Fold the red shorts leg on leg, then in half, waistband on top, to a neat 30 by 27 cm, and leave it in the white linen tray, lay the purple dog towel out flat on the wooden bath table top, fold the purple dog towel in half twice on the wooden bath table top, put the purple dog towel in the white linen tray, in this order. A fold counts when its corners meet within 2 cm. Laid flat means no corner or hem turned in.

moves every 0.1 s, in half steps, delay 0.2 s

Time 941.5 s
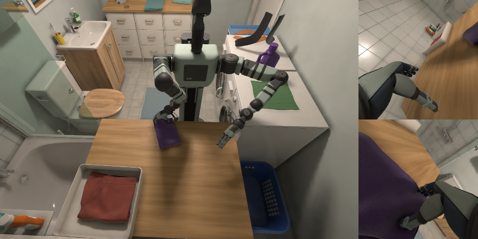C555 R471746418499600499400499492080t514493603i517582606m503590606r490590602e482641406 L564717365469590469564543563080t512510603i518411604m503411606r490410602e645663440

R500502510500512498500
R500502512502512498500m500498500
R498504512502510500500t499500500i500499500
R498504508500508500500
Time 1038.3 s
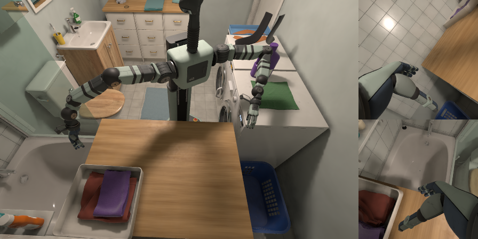C555 R364710355543568441427565522081t512489603i518589604m503590605r489590602e420636411 L608717398488590459526543586080t512510603i518411604m503411606r490410602e644663503

R518480550e525470495
R519482549e521472497
R517484541e518482494
R512486532e516492491
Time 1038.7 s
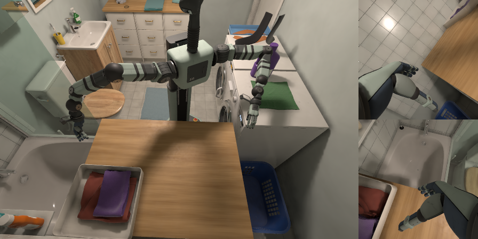C555 R369705366542568441427565522081t512489603i518589604m503590605r489590602e426627410 L608717398488590459526543586080t512510603i518411604m503411606r490410602e644663503

R507492519500500500500e508498493
hold
R499498503
hold
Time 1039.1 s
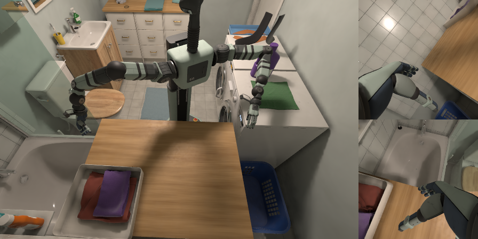C555 R371703372542568441427565522081t512489603i518589604m503590605r489590602e428626409 L608717398488590459526543586080t512510603i518411604m503411606r490410602e644663503

hold
hold
hold
hold
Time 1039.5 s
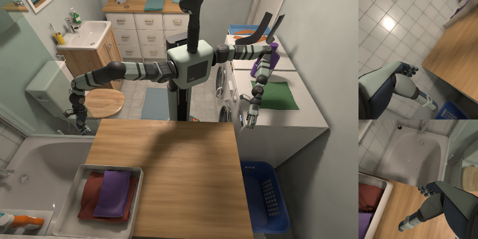C555 R371703372543568441427565522081t512489603i518589604m503590605r489590602e428626409 L608717398488590459526543586080t512510603i518411604m503411606r490410602e644663503

hold
hold
hold
hold
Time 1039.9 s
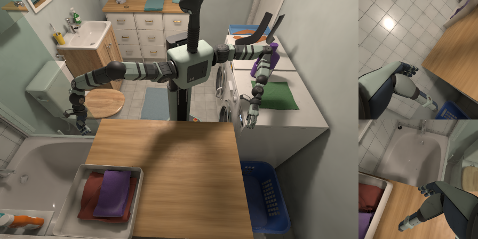C555 R371703372543568441427565522081t512489603i518589604m503590605r489590602e428626409 L608717398488590459526543586080t512510603i518411604m503411606r490410602e644663503

hold
hold
hold
hold
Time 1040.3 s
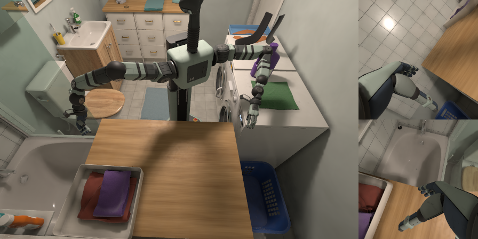C555 R371703372543568441427565522081t512489603i518589604m503590605r489590602e428626409 L608717398488590459526543586080t512510603i518411604m503411606r490410602e644663503

done
